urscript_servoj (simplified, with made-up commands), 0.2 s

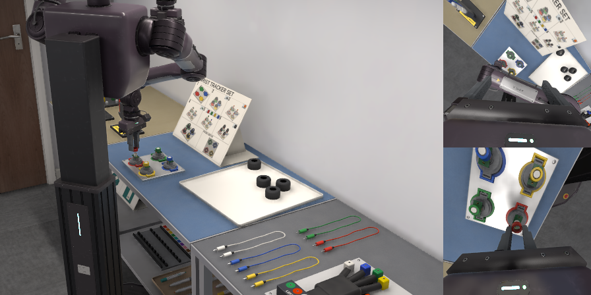R joints 59 -1 -99 75 -73 -27 88, 354 75 80, 0 0 -100, -97 25 0, 22. L joints 153 -5 -130 95 -36 58 -164, 440 -48 501, 0 0 -100, 0 -100 0, 110. Torso joints 856. Base. Camera -1547 -992 971, 87 32 -38, 34 -94 0
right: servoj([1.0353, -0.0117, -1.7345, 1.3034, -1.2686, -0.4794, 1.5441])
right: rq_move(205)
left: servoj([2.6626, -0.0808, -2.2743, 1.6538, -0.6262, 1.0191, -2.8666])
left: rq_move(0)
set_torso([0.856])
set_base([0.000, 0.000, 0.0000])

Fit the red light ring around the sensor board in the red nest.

right: servoj([1.0251, -0.0152, -1.7431, 1.2838, -1.2498, -0.4813, 1.5263])
right: rq_move(255)
set_base([0.000, 0.000, -0.0006])
